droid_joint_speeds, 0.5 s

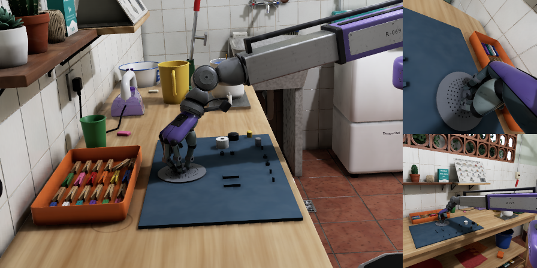R joints 17 81 234 23 -50 -41, 827 -172 28, -1 0 -100, 97 22 -1, 16, tips 15 31 122, 24 61 123, 6 63 122, -8 29 70, -16 30 60. Torso joints 687. Base. Camera 1371 894 513, -47 -82 -32, -86 51 -6

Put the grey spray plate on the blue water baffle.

[0.00, 0.12, -0.011, -0.04, -0.11, 0.06, 0.98, 0.000, 0.000, 0.000, 0.000, 0.000, 0.000, 0.000, 0.000, 0.000, 0.000, -0.001, -0.009, -0.001, 0.003, -0.006, 0.000, 0.000, 0.000, 0.000]
